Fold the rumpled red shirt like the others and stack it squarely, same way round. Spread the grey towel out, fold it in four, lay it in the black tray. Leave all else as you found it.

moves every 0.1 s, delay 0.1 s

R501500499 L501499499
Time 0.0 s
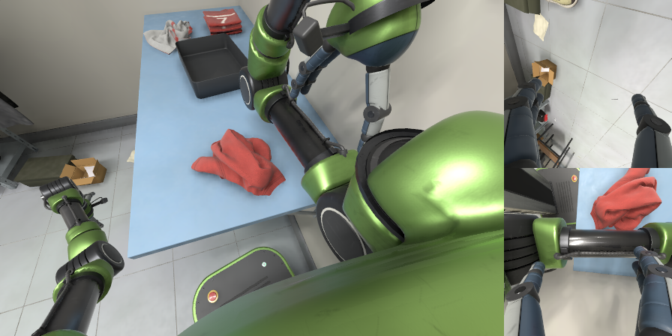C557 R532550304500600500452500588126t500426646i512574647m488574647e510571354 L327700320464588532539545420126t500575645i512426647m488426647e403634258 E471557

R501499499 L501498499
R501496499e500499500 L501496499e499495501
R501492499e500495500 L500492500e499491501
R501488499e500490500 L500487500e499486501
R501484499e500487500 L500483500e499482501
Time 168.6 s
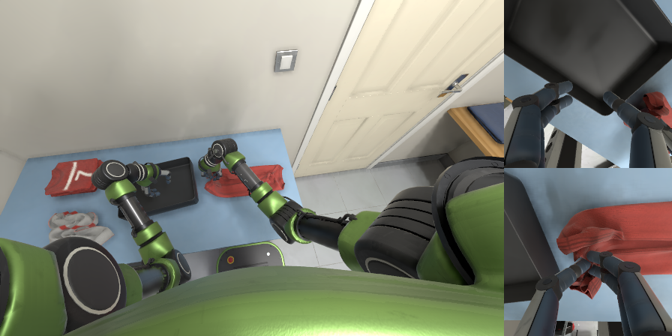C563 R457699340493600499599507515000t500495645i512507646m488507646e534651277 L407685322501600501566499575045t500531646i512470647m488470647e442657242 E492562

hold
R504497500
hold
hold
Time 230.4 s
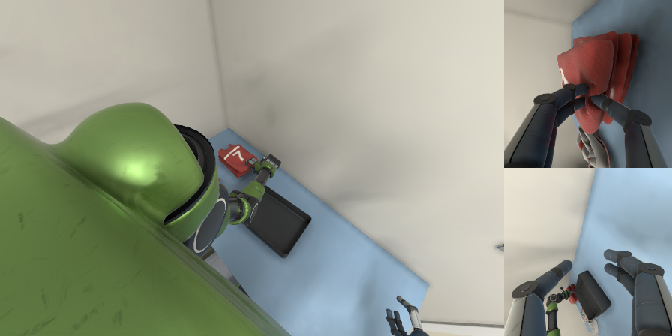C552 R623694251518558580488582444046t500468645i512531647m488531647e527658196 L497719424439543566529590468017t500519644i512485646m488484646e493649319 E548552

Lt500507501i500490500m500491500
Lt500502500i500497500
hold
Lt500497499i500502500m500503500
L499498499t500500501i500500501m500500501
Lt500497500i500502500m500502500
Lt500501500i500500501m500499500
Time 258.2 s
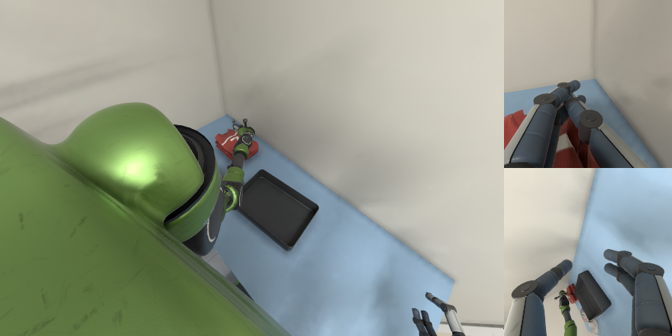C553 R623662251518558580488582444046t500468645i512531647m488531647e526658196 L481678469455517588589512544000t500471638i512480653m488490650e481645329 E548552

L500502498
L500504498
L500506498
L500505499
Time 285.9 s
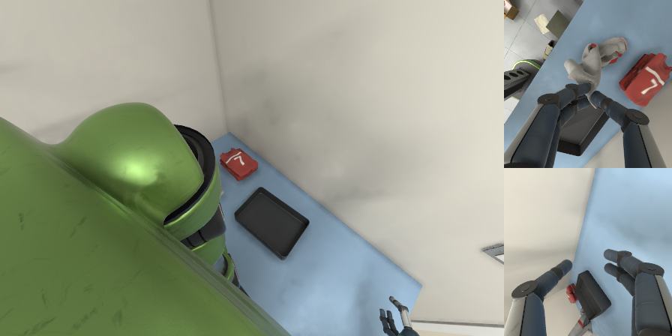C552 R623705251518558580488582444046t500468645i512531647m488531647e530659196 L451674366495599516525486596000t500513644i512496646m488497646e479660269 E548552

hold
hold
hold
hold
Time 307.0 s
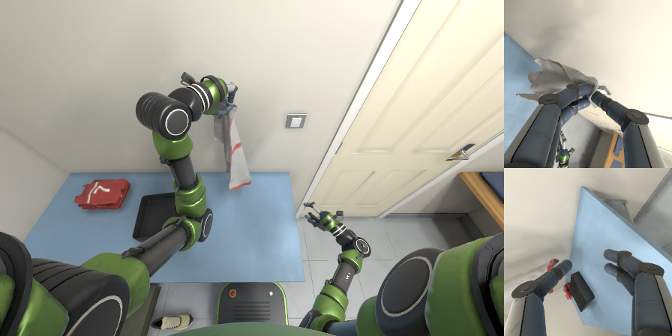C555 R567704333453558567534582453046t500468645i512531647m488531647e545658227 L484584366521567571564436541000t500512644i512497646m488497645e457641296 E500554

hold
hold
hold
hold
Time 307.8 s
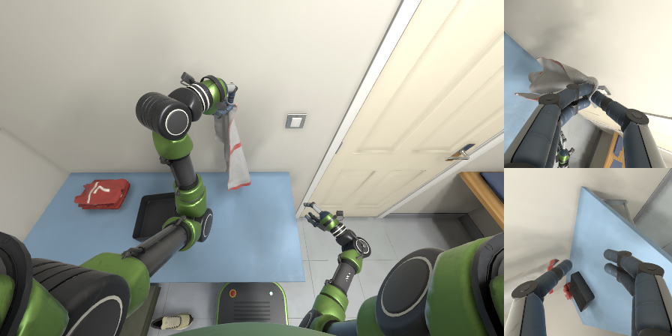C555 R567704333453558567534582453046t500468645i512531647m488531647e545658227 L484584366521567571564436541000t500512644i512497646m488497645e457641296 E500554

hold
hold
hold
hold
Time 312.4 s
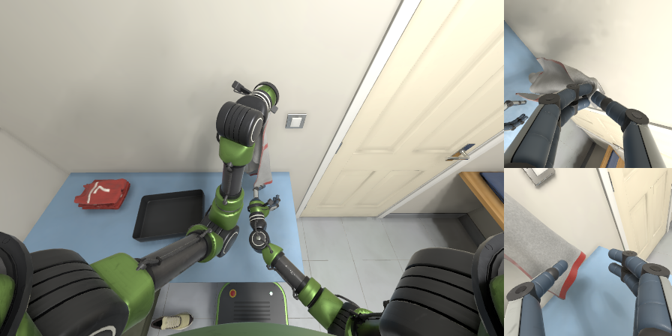C555 R519688347546532583573539444059t500461645i512538647m488538647e567659233 L513590370509567574557436552000t500512644i512497646m488497646e478642288 E500554

R467499482502501490500 L510501500500498500500
R470499482502501490500 L510501500
R473499482502501491500 L509501499501498500500
R477499483502501493500 L508501499
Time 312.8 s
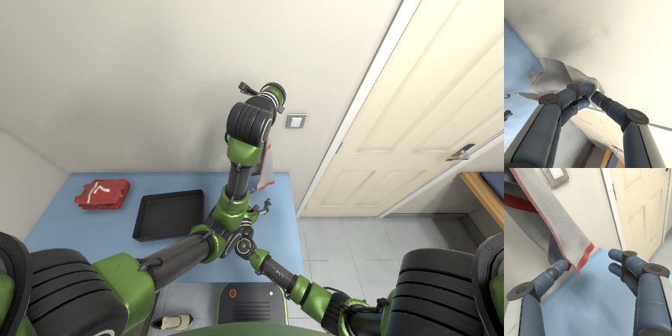C555 R509688342550525583577532444059t500461645i512538647m488538647e563660238 L516591371507567574556436553000t500512644i512497646m488497646e480641287 E500554

R479499484502501494500 L506501499
R483499486501500495500 L505501499500499500500
R486499488501500495500 L504500499
R490499491 L503499499
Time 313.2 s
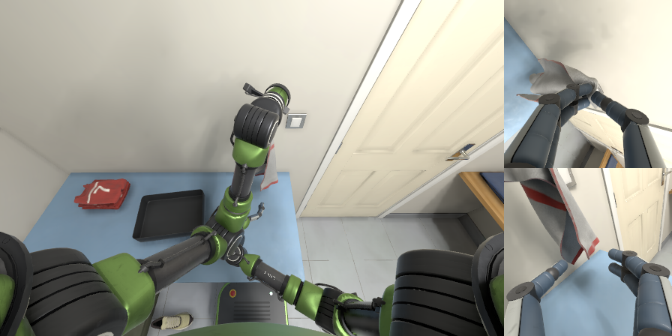C555 R503688337552519583578528444059t500461645i512538647m488538647e560660240 L519592371506567574555436553000t500512644i512497646m488497646e481641287 E500554

R492499493 L502499499
R495499495500500499500
R497499497500500499500
hold
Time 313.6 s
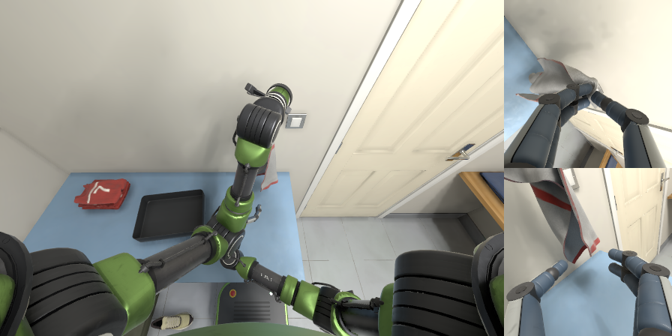C555 R500688335553518583579526444059t500461645i512538647m488538647e559660241 L519592371506567574555436554000t500512644i512497646m488497646e481641286 E500554

hold
hold
R500500499
hold
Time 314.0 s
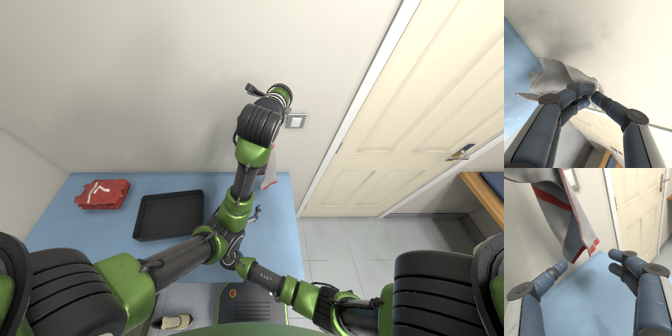C555 R500688335553517583579525444059t500461645i512538647m488538647e559660241 L519592371506567574555436554000t500512644i512497646m488497646e481641286 E500554

hold
hold
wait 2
R501501502t500504500i500496500m500496500
R503502505i500497500m500497500
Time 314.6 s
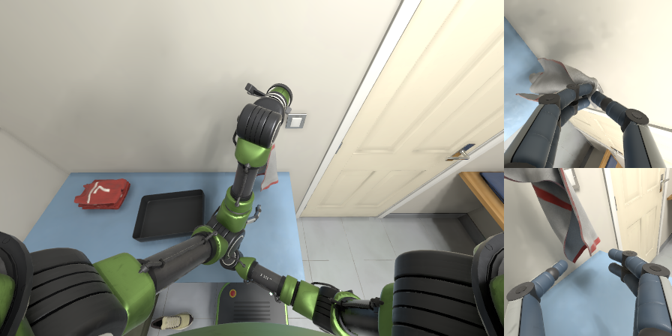C555 R500688335553517583579525444059t500461645i512538647m488538647e559660241 L519592371506567574555436554000t500512644i512497646m488497646e481641286 E500554

R507505510t500514497i500489498m500489498
R509507515t500503500i500497500m500497500
R513509520t500512497i500489498m500489498
R515510524t500495502i500503501m500502501
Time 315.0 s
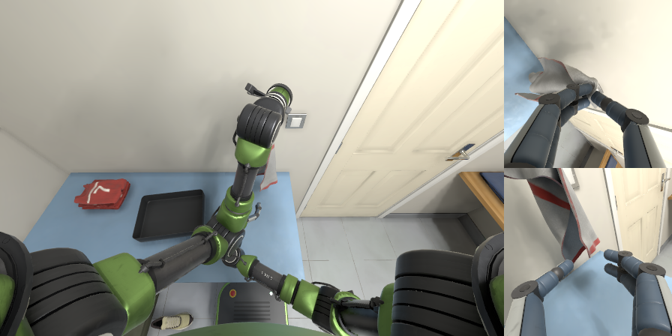C555 R502689338553517583579525444043t500471644i512530646m488531646e559660241 L519592371506567574555436554000t500512644i512497646m488497646e481641287 E500554

R517511527
R518510528
R518510529t500497500
R518509528
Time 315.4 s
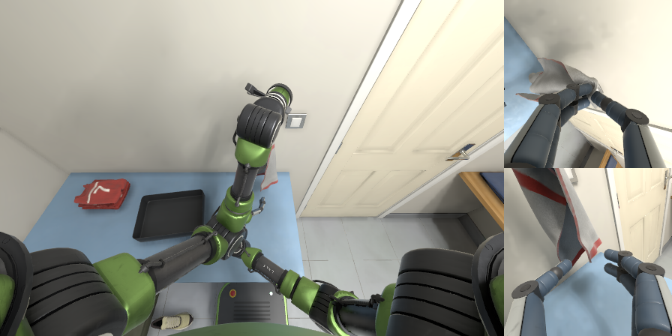C555 R507693346553517583579525444048t500467646i512532647m488532647e557660242 L519592371506567574555436554000t500512644i512497646m488497646e481641286 E500554

R519509528m500501500
R518508528
R517507526
R515505522
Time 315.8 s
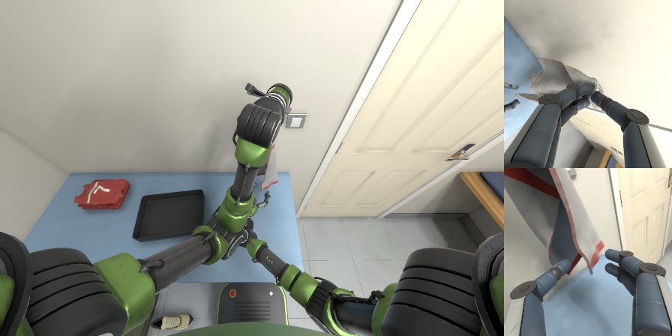C555 R514696357553517583579525444050t500466645i512533647m488533647e555660244 L519592371506567574555436554000t500512644i512497646m488497646e481641286 E500554

R512504517
R508502512
R505501507
hold
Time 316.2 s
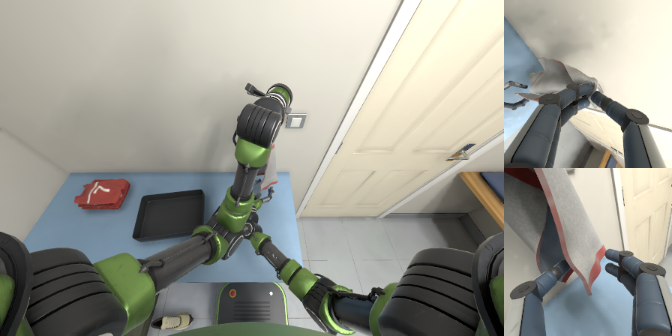C555 R518698363553517583579525444050t500466645i512533647m488533647e554660246 L519592371506567574555436554000t500512644i512497646m488497646e481641286 E500554

hold
hold
hold
Rt500505500i500495500m500495500
hold
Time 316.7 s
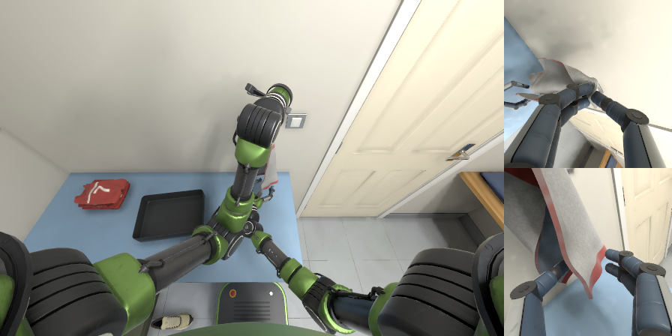C555 R518698364553518583579525444050t500466645i512533647m488533647e554660246 L519592371506567574555436554000t500512644i512497646m488497646e481641286 E500554

Rt500505500i500495500m500495500
Rt500505500i500495500m500495500
Rt500505500i500495500m500495500
Rt500505500i500495500m500495500
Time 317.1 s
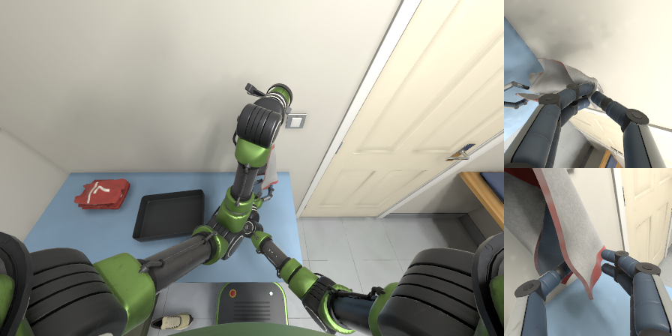C555 R518698364553518583579525444037t500473645i512526647m488526647e554660246 L519592371506567574555436554000t500512644i512497646m488497646e481641286 E500554

Rt500505500i500495500m500495500
Rt500505500i500495500m500495500
Rt500505500i500495500m500495500
Rt500505500i500495500m500495500
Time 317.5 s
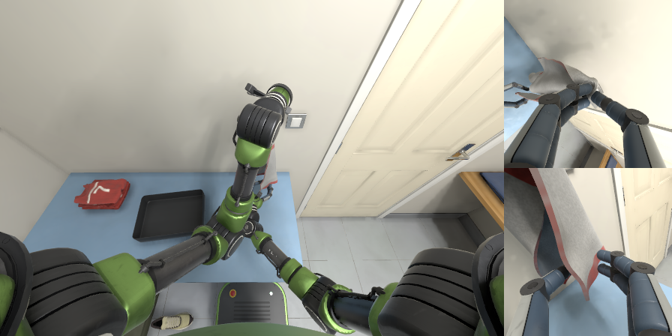C555 R518698364553518583579525444025t500479645i512521647m488520647e554660246 L519592371506567574555436554000t500512644i512497646m488497646e481641286 E500554

Rt500505500i500495500m500495500
Rt500505500i500495500m500494500
Rt500505500i500495500m500494500
Rt500505500i500495500m500494500
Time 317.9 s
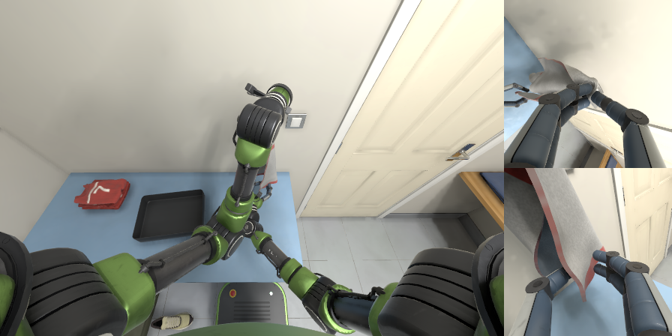C555 R518698364553518583579525444011t500486645i512514647m488513647e554660246 L519592371506567574555436554000t500512644i512497646m488497646e481641286 E500554

Rt500505500i500495500m500494500
Rt500505500i500495500m500494500
Rt500505500i500495500m500494500
Rt500505500i500494500m500494500
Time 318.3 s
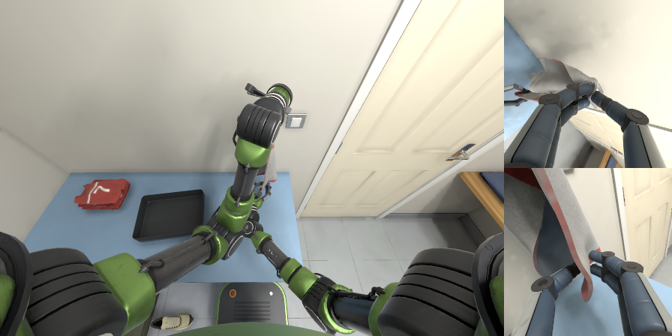C555 R518698364553518583579525444002t500490646i512509647m488508648e554660246 L519592371506567574555436554000t500512644i512497646m488497646e481641286 E500554

Rt500506500i500493500m500492499
Rt500502499i500492499
Rt500509496i500492497m500491496
Rt500522489i500483491m500482491
Rt500532481i500476486m500474485
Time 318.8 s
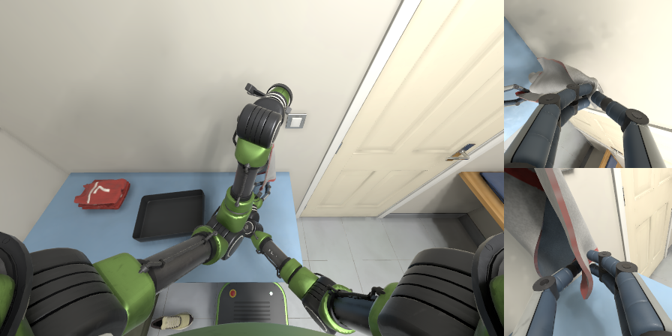C555 R518698364553518583579525444000t500489647i512506648m488506649e554660246 L519592371506567574555436554000t500512644i512497646m488497646e481641286 E500554

Rt500534478i500474484m500471483
Ri500474485
Rt500533479i500475486
Rm500472484
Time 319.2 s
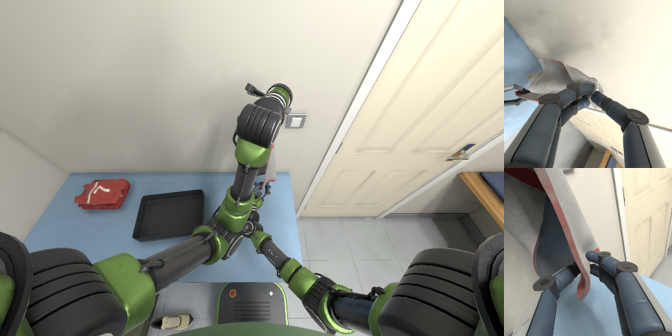C555 R518698364553518583579525444000t500491646i512505647m488506648e554660246 L519592371506567574555436554000t500512644i512497646m488497646e481641286 E500554

hold
hold
hold
hold
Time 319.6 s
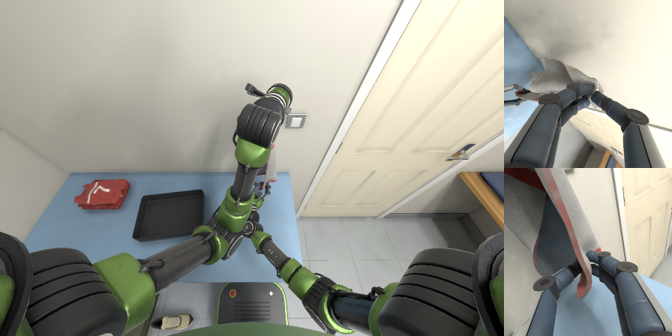C555 R518698364553518583579525444000t500491646i512505647m488506648e554660246 L519592371506567574555436554000t500512644i512497646m488497646e481641286 E500554

hold
hold
hold
hold
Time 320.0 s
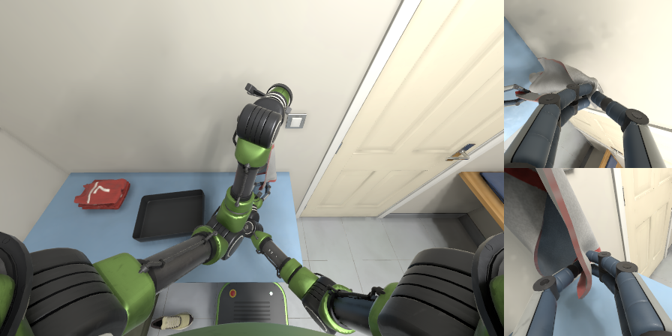C555 R518698364553518583579525444000t500491646i512505647m488506648e554660246 L519592371506567574555436554000t500512644i512497646m488497646e481641286 E500554

hold
hold
B495500500
B482499500
B465498500
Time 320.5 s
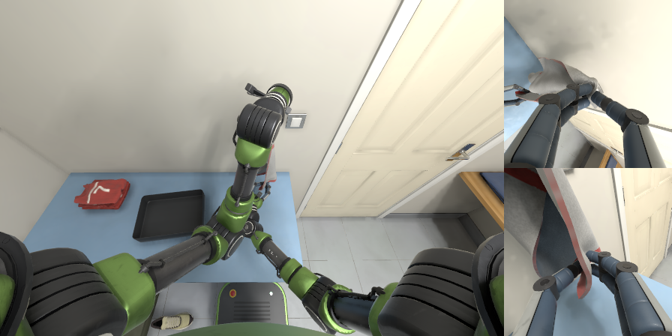C555 R518698363553518583579525444000t500491646i512505647m488506648e554660245 L519592371506567574555436554000t500512644i512497646m488497646e481641286 E500554

B454498500
B452498500
B459498500
B473499500
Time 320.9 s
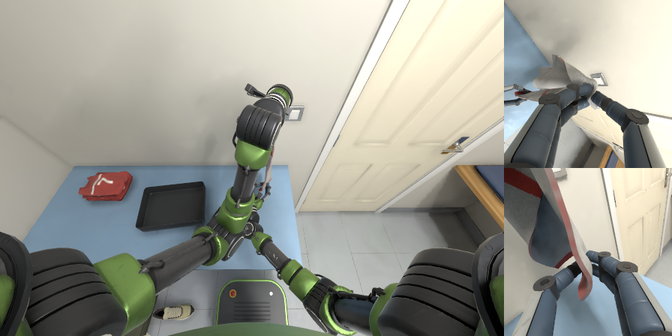C554 R518697363553517583579526444000t500491646i512505647m488506648e554660245 L519591370506566574555435553000t500512644i512497646m488497646e482641285 E500554

hold
hold
hold
hold
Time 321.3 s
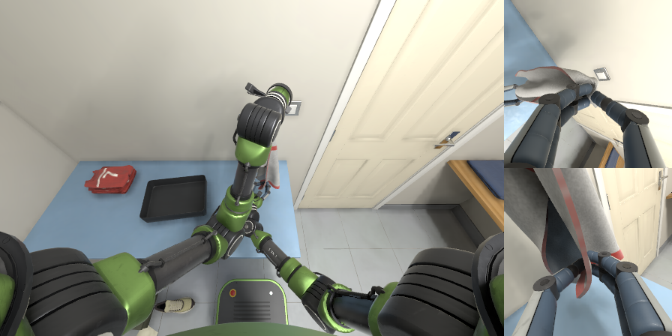C554 R518698365553518583579525444000t500491646i512505647m488506648e553660248 L519592372506567574555436554000t500512644i512497646m488497646e481641288 E500554

hold
hold
hold
hold
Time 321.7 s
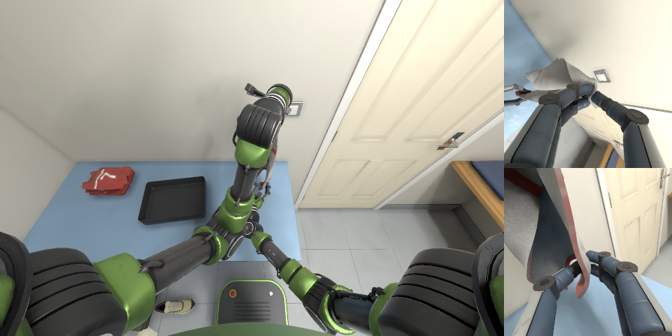C555 R518697363553517583579525444000t500491646i512505647m488506648e554660246 L519591370506567574555436553000t500512644i512497646m488497646e481641286 E500554

hold
hold
hold
hold
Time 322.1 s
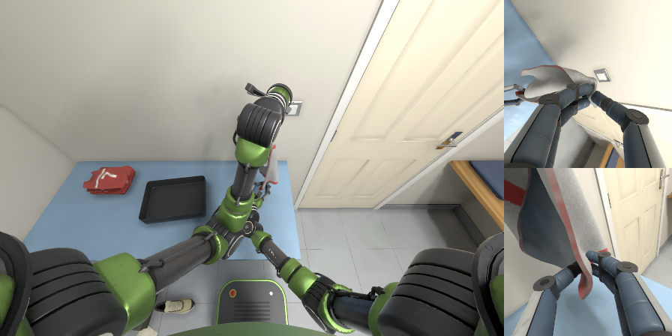C555 R518698364553518583579525444000t500491646i512505647m488506648e554660246 L519592371506567574555436554000t500512644i512497646m488497646e481641286 E500554

hold
R500498497 L500498496
hold
hold
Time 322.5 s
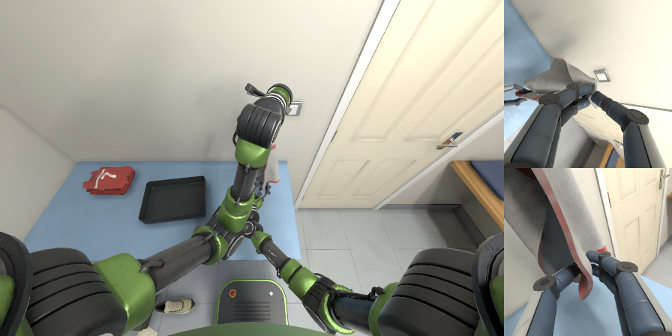C555 R518698364553517583579525444000t500491646i512505647m488506648e554660246 L519592371506567574555436554000t500512644i512497646m488497646e481641287 E500554

hold
hold
hold
hold
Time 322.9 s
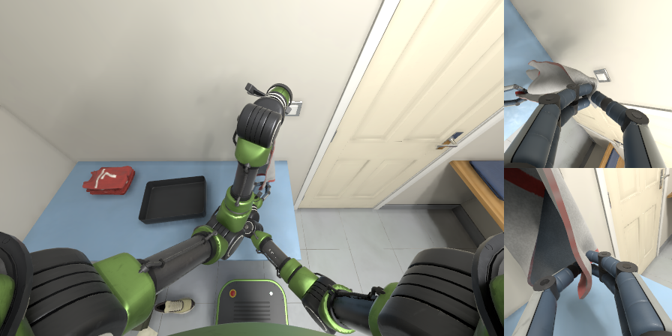C555 R518698364553518583579525444000t500491646i512505647m488506648e554660246 L519592371506567574555436554000t500512644i512497646m488497646e481641286 E500554

hold
hold
hold
hold
